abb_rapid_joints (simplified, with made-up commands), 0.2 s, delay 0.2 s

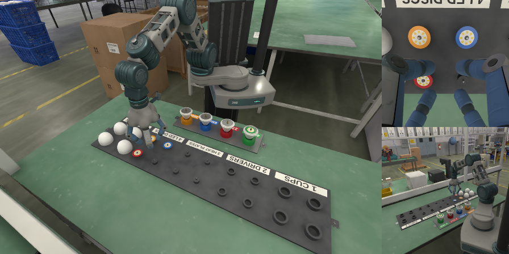R joints 89 -55 31 92 -1 58 -47, 413 -405 82, 0 1 -100, 97 23 0, 47, tips 0 -33 157, 33 0 158, 0 33 158, -33 0 157. Torso joints 537. Base. Camera 926 -264 575, -75 3 -66, 7 100 -3
MoveAbsJ [89.2,-54.6,31.0,91.6,-0.5,57.8,-47.3], v10, fine, tool0;
g_MoveTo 46.6;
Set_thumb [0.0,-33.0,157.3];
Set_index [33.3,0.0,157.5];
Set_middle [0.0,32.6,157.7];
Set_ring [-33.0,0.0,157.5];
Set_torso [536.9];
Set_base [0.0,0.0,0.0];

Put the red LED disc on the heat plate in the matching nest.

MoveAbsJ [88.8,-48.9,41.5,80.9,0.0,57.5,-53.0], v300, fine, tool0;
g_MoveTo 47.2;
Set_thumb [0.0,-33.5,157.6];
Set_index [33.8,0.0,157.3];
Set_middle [0.0,32.8,158.0];
Set_ring [-33.4,0.0,157.2];
